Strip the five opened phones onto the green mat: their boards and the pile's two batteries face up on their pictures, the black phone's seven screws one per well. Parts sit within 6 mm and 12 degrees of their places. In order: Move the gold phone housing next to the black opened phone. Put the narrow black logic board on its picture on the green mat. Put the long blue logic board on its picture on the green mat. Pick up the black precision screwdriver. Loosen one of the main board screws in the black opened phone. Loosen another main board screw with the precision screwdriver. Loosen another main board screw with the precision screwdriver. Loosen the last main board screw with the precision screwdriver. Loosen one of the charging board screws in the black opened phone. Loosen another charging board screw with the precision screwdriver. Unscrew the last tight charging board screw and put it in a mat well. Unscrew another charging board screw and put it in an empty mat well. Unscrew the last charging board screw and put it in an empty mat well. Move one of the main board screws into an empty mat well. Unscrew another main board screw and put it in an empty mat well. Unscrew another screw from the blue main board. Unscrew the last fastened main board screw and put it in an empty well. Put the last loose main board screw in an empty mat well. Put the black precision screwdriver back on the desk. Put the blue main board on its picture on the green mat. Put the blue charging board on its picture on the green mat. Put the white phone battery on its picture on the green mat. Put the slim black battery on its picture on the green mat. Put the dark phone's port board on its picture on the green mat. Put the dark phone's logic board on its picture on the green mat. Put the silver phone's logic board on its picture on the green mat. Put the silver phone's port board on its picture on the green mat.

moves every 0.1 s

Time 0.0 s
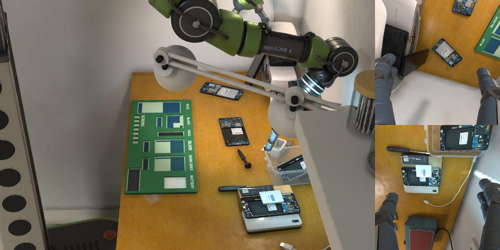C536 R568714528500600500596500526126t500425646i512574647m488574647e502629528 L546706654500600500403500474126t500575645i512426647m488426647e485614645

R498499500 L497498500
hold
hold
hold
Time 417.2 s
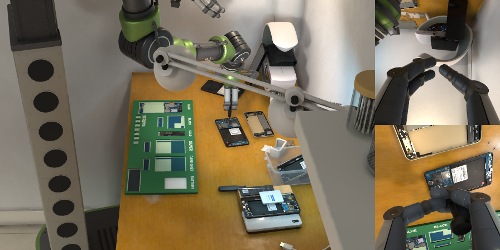C536 R534752619499599486493486401000t500504625i512498628m488503628e475662555 L524689662576564491508504600004t500511646i512490647m488490647e394654653

R507499499501561499500
R504500499501542499500
R501501500
R499502499
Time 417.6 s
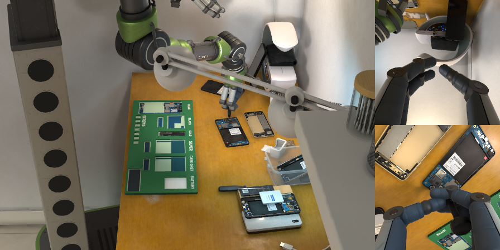C536 R535752619493599488450487414000t500504625i512498628m488503628e474662554 L524689662576564491508504600004t500511646i512490647m488490647e394654653

R499502499
hold
hold
hold
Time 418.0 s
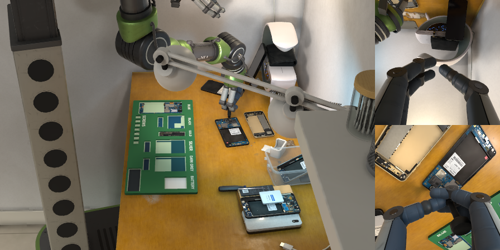C536 R535753619494599488450487415000t500504625i512498628m488503628e474662554 L524689662576564491508504600004t500511646i512490647m488490647e394654653

hold
R499500499
R499501499
R499503499
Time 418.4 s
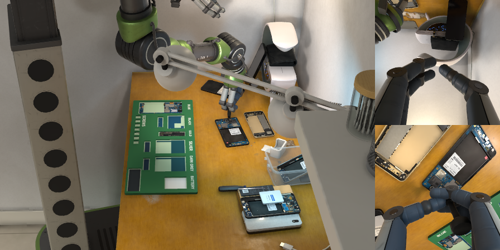C536 R535753619494599488450487415000t500504625i512498628m488503628e474662554 L524689662576564491508504600004t500511646i512490647m488490647e394654653

hold
hold
hold
R496501501500481500500
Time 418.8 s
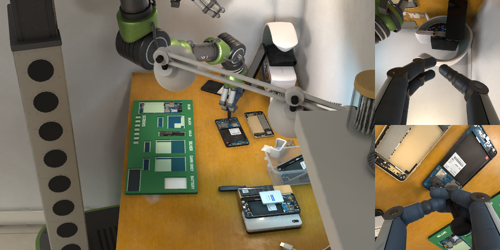C536 R535753619494599488450487414000t500504625i512498628m488503628e474662554 L524689662576564491508504600004t500511646i512490647m488490647e394654653

R494501502500461500500
R491501502500442500500
R490501501500432500500
R489501499500426501500
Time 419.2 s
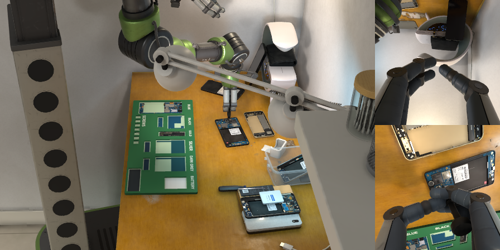C536 R533753619503599485512485402000t500504625i512498628m488503628e475662555 L524689662576564491508504600004t500511646i512490647m488490647e394654653

R489501497501424501500
R489501494501423501500
R490501492501423501500
R492501489500423501500
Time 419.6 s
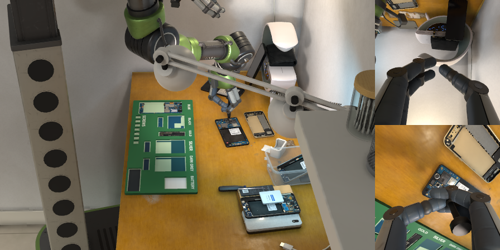C536 R530753618513599493584485447000t500504625i512498628m488503628e479661558 L524689662576564491508504600004t500511646i512490647m488490647e394654653

R495500489499423502500
R498501488499423502500
R501501488499423502500
R503501488499423501500
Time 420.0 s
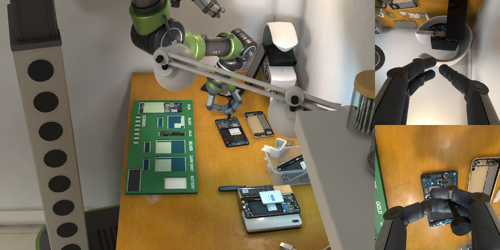C536 R530753614514599506593485532000t500504625i512498628m488503628e482660562 L524689662576564491508504600004t500511646i512490647m488490647e394654653

R505501489499423501500
R506501490499423500500
R508500493498423500500
R509500495498423500500
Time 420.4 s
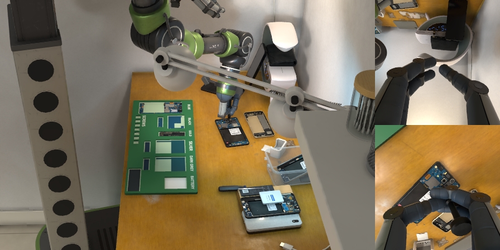C536 R532753612505599514533485593000t500504625i512498628m488503628e482660563 L524689662576564491508504600004t500511646i512490647m488490647e394654653

R510501498498423500500
R511501500499423500500
R510501502499422499500
R508501504499422499500
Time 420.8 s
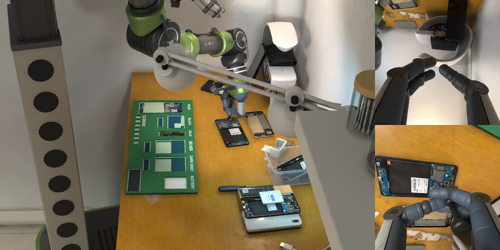C536 R536753613492599512448485584000t500504625i512498628m488503628e480660562 L524689662576564491508504600004t500511646i512490647m488490647e394654653

R507501507499422499500
R505501508500423499500
R503501510500423499500
R501500509500426498500
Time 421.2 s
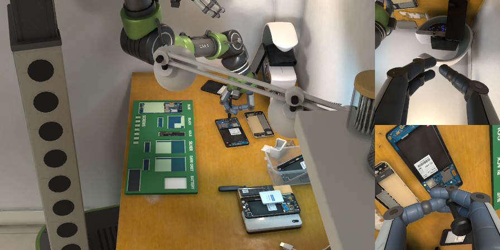C536 R537753615485599501402485512000t500504625i512498628m488503628e476661558 L524689662576564491508504600004t500511646i512490647m488490647e394654653

R499500509501431498500
R498501508501438498500
R498501505501457499500
R498500502
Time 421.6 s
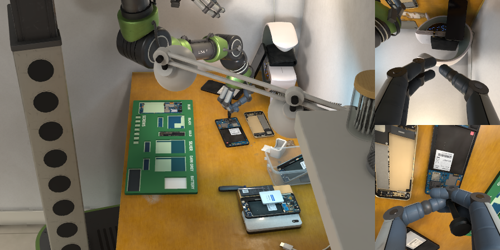C536 R537753618488599492415486450000t500504625i512498628m488503628e474662555 L524689662576564491508504600004t500511646i512490647m488490647e394654653

R498499499
R498497499
R499496499
R499495499
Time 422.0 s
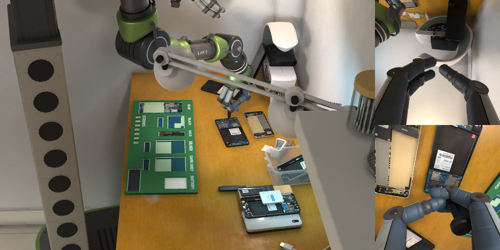C536 R536753618489599492416486447000t500504625i512498628m488503628e474662554 L524689662576564491508504600004t500511646i512490647m488490647e394654653

R499496499
hold
hold
hold
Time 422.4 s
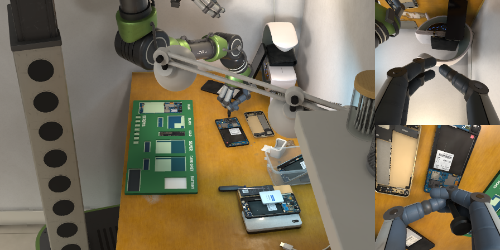C536 R536752618489599492416486447000t500504625i512498628m488503628e473662554 L524689662576564491508504600004t500511646i512490647m488490647e394654653

R501499497500519500500
R501499494500539500500
R502499492500558500500
R501499491500567499500
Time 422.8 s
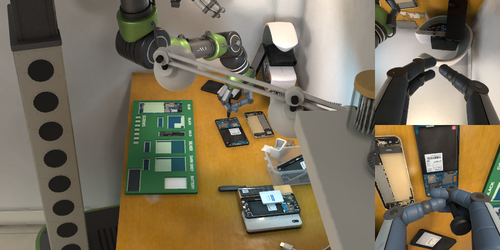C536 R537752616485599498402485489000t500504625i512498628m488503628e474662555 L524689662576564491508504600004t500511646i512490647m488490647e394654653

R500499491500573499500
R498499491500576499500
R495499491499577499500
R493499492499576500500
